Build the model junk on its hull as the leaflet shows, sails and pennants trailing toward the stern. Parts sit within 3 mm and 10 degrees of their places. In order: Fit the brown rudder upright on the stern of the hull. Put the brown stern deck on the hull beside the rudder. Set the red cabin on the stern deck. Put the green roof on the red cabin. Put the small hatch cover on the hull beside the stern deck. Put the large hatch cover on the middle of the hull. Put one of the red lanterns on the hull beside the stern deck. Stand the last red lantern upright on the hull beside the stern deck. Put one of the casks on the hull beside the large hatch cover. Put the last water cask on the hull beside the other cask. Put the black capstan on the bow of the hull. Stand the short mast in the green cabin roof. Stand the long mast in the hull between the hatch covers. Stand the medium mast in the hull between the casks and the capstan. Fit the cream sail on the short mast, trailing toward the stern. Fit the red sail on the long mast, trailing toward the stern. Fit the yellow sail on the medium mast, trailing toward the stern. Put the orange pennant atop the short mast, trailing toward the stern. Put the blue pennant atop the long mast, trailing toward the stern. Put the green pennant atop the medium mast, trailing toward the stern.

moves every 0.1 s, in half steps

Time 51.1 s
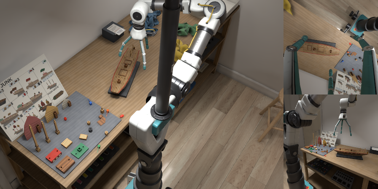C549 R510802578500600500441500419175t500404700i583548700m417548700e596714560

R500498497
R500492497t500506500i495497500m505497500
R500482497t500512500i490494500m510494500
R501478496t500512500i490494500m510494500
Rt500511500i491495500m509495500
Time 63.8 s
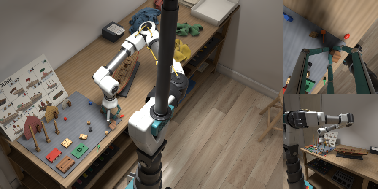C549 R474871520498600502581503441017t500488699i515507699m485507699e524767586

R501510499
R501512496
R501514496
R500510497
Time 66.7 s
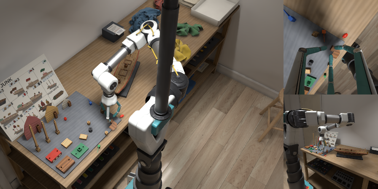C549 R474865520500600500581500441030t500479700i519511699m482511699e527767586

R503448497e543544500
R501442499e539538495
R501446499e536534492
R500460497e532540488
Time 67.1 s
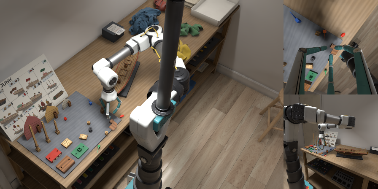C549 R474856520500600500581500441030t500479700i519511699m482511699e532774586

Re525542490
R500492497
hold
hold
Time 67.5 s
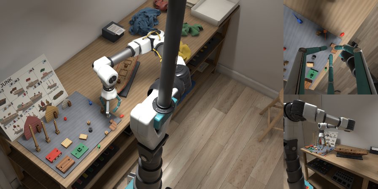C549 R474854520500600500581500441030t500479700i519511699m482511699e535779584

hold
R505494497499492504500t500498500i501501500m498501500
R510490495499482510500t500492500i506504500m493503500
R518494495498468520500t500487500i511506500m489506500
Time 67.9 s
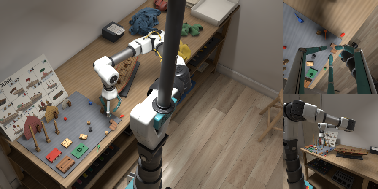C549 R474854520499600500582501443033t500477700i520512699m480512699e537779585

R524502494496456529500t500484500i514508500m486508500
R527510494495446533500t500487500i512507500m488507500
R528512496495442536500
R527516494496442537500
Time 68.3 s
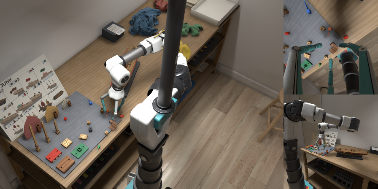C549 R477855519481598494594516470071t500458700i536521699m464521699e553777587

R525518496498442538500
R525518496502444540500
R524518494508446542500
R524520494514448545500
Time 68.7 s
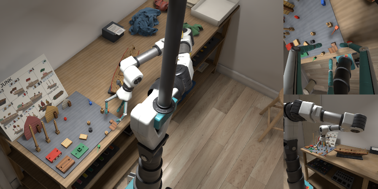C549 R480858519463592485593538501072t500457700i537522699m463521699e574775585

R524520494515450546500
R522520493515450546500
R521520495515450546500
R517520496515450546500
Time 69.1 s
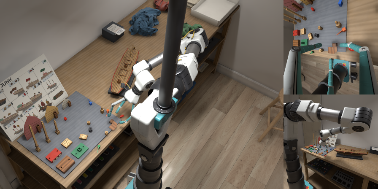C549 R483861518445581479575559531072t500457700i537522699m463521699e590771581

R511520497514452545500
R500526492509466532500
R489532488507482519500
R488526486
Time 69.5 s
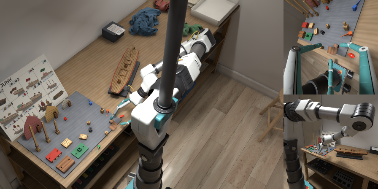C549 R483864517435571471554569549072t500457700i537522699m463521699e595770578

hold
hold
hold
hold
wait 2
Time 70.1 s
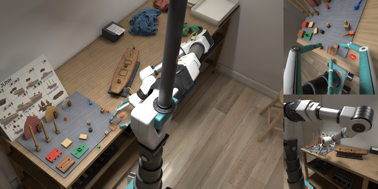C549 R482866516434570471552570550072t500457700i537522699m463521699e594772579

hold
hold
R501500493
hold
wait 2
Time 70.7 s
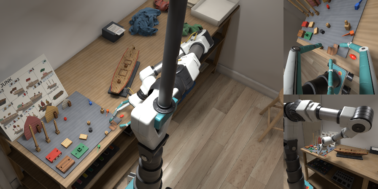C549 R482867516434570471552569550072t500457700i537522699m463521699e594772579

R491510489500498500500
R482520484501498501500
R476526481e465524509
R476526484e468522509
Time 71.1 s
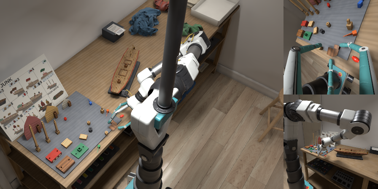C549 R479870514434569470551570551072t500457700i537522699m463521699e591775580

R484516488e479514505
R491508492e493508502
hold
Rt500503500i498499500m502499500
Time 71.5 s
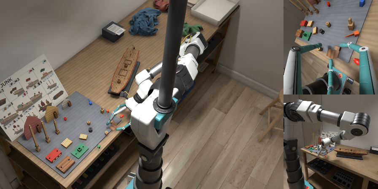C549 R478871513434569471551570551072t500457700i537522699m464521699e588777580

Rt500509500i493496500m507496500
Rt500502500i497498500m503499500
Rt500504499i494496499m506497499
R501498496
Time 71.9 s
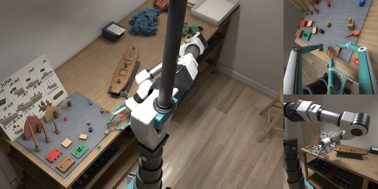C549 R477872513434569471551570551061t500464699i533518699m468518699e587777580

Rt500505499i494497499m507497499
hold
hold
hold
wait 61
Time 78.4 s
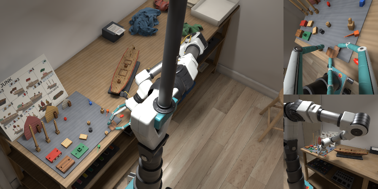C549 R478872513434569471551570551057t500467698i533517699m469516699e588777580

R503474503
R503452511499502499500
R507444525490516493500
R509452541481534488500
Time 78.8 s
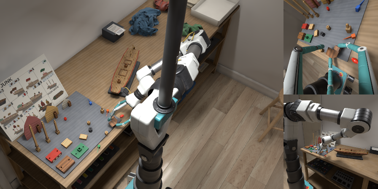C549 R478865517434570472555570546057t500467698i533517699m469516699e591773580

R513460557472550483500
R517464568468558482500
R518464578466560481500
R519464581465560479500
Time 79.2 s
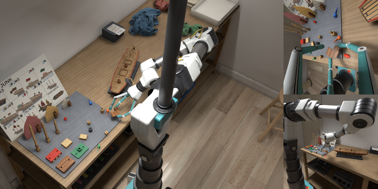C549 R481860528434572479571569517057t500467698i533517699m469516699e599766577

R517464583465560479500
R517464580465562479500
R516464581466562481500
R516464581468562479500
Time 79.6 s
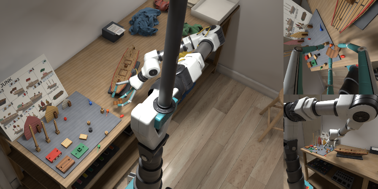C549 R484854543437577487577559476057t500467698i533517699m469516699e606760574

R516464581468560479500
R516462581465560479500
R517464583465560479500
R517464583465560479500
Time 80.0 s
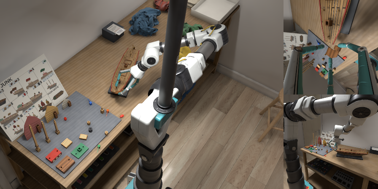C549 R487849558444582492568541439057t500467698i533517699m469516699e610756571

R514464583468560479500
R515466586468562479500
R516468584468562479500
R515468586465562479500
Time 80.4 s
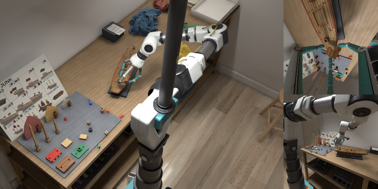C549 R491843575453588494541516410057t500467698i533517699m469516699e610755571

R515468586465560479500
R515470586466560481500
R516472587464560486500
R520474588461560495500
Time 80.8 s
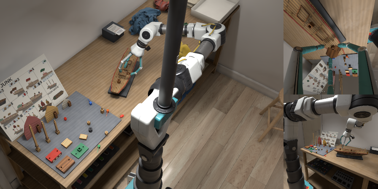C549 R494839590459591490507492401057t500467698i533517699m469516699e608756572

R523474591459558501500
R525476592459558504500
R523478591458558505500
R520480585462556506500
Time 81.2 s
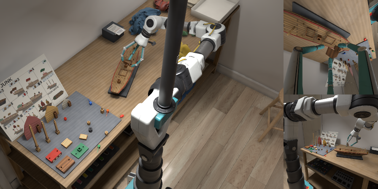C549 R497836603454587483478471407057t500467698i533517699m469516699e608756573

R516484560473540506500
R507488531486522504500
R503494508
hold
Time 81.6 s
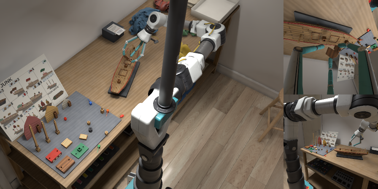C549 R499834611448584482463459417057t500467698i533517699m469516699e608756573

hold
hold
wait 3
R506492527487520502500
R514486556473538503500
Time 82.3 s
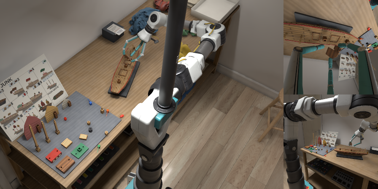C549 R499833613447583482459456420057t500467698i533517699m469516699e608756573

R521484581461554505500
R523482588459558506500
R523482588459558506500
R523482588459560506500
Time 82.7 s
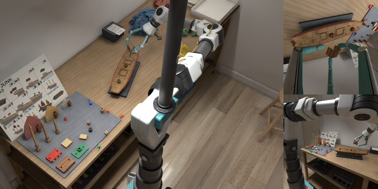C549 R502830629438576481439438450057t500467698i533517699m469516699e605758574

R523482588459560506500
R523484588456560507500
R523484585458560508500
R521486581459560506500e471518517
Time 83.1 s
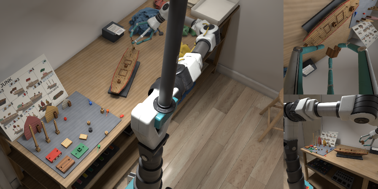C549 R506828644429569486431428491057t500467698i533517699m469516699e602761576

R519492571459558506500e477512511
R518496561459558506500
R514510556463554505500
R514524553469546505500
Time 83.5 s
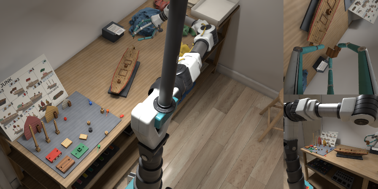C549 R508828656424565494437428530057t500467698i533517699m469516699e599762578

R511554548479530503500
R511582539
R506602524
R503606511
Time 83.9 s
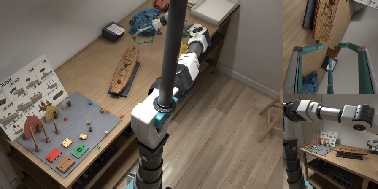C549 R510842663423563496441431541057t500467698i533517699m469516699e591769580

R503596500
R501578496
R501548496
hold
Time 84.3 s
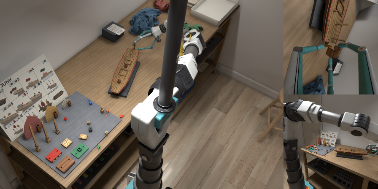C549 R510855664423563497441430541057t500467698i533517699m469516699e585778581

hold
hold
hold
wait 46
R500496492
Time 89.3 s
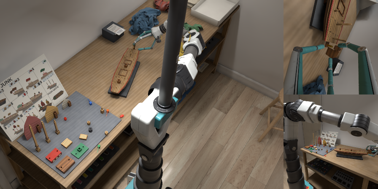C549 R510855664423564497441430541057t500467698i533517699m469516699e585778581

hold
hold
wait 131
R501496496503500500500
R501496496508502497500
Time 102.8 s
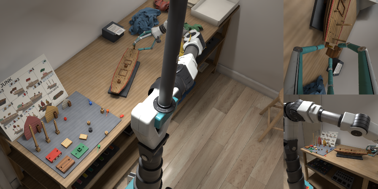C549 R510855664423564497441430541057t500467698i533517699m469516699e585778581

R501494496517502493500
R501494493521502492500
R501494493524502492500
R500494494517502493500
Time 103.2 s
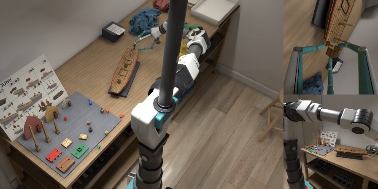C549 R510855664426567505439429534057t500467698i533517699m469516699e592773579

R500496494
R500500497
R500506497
R501510499
